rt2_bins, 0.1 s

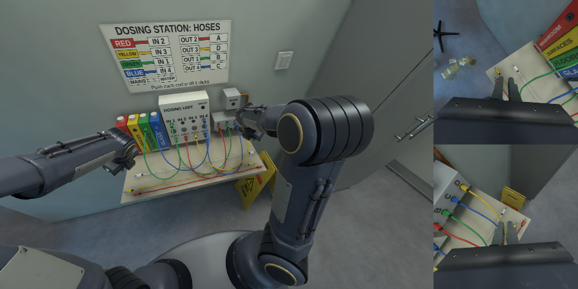R 501 -320 209, 29 -40 -87, -82 -58 -1, 8. L 470 267 211, 32 38 -87, 77 -64 1, 10. Base. Camera 49 -20 707, 66 -17 -73, -25 -97 0

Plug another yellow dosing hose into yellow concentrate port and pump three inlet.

0 121 111 125 128 128 118 235 127 131 119 128 128 137 219 128 128 128
